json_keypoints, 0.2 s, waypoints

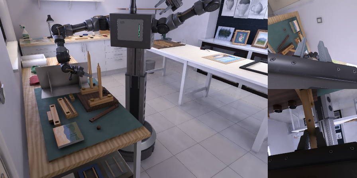R 334 -292 193, -62 60 -50, -70 -71 0, 19. L 551 280 718, 60 -62 -50, 1 -63 78, 34. Base. Camera 1577 409 736, -87 -22 -43, -25 97 1
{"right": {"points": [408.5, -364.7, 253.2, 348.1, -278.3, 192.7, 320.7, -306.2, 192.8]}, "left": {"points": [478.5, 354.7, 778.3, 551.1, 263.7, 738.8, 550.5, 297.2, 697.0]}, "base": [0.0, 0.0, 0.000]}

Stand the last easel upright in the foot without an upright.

{"right": {"points": [408.6, -365.2, 242.5, 341.5, -285.0, 182.8, 327.3, -299.5, 182.7]}, "left": {"points": [478.5, 355.8, 777.5, 551.1, 264.5, 738.5, 550.4, 297.7, 696.5]}, "base": [0.0, 0.0, -0.001]}
